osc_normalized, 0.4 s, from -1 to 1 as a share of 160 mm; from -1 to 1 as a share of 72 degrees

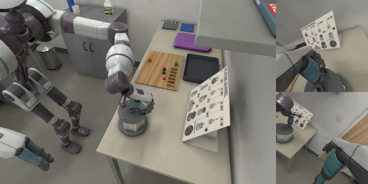R 515 -496 340, 0 0 -100, 100 0 0, 119, tips 21 -14 152, 30 130 154, 6 130 155. L 796 -96 153, 0 0 -100, -84 -54 0, 18, tips 21 -39 153, 34 -77 154, 9 -77 154. Base. Camera 915 -585 844, -20 65 -73, 96 27 -2

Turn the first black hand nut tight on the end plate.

[0.000, 0.000, 0.000, 0.000, 0.000, 0.000, -1.00, 0.000, 0.000, 0.000, 0.000, 0.000, 0.000, 0.000, 0.000, 0.000, 0.000, 0.003, -0.001, 0.001, -0.002, -0.229, 0.97, 0.007, -0.050, -0.022, -0.006, 0.027, -0.008, -0.001, 0.026, -0.008, 0.000, 0.000, 0.000]
